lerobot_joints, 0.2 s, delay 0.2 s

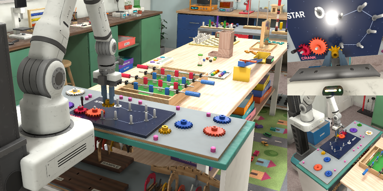R joints -8 29 127 -1 23 9, 469 54 108, 1 -1 -100, 0 -100 1, 22. Torso joints 535. Base. Camera -703 -770 637, 82 46 -34, 49 -87 0
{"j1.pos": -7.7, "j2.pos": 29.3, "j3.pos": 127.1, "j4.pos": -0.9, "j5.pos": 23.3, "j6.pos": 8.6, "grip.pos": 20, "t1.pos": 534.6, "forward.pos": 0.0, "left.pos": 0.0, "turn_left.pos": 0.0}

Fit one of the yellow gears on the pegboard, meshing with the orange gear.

{"j1.pos": -10.7, "j2.pos": 29.8, "j3.pos": 129.5, "j4.pos": -0.2, "j5.pos": 20.5, "j6.pos": 11.0, "grip.pos": 0, "t1.pos": 534.6, "forward.pos": 0.1, "left.pos": 0.0, "turn_left.pos": 0.0}
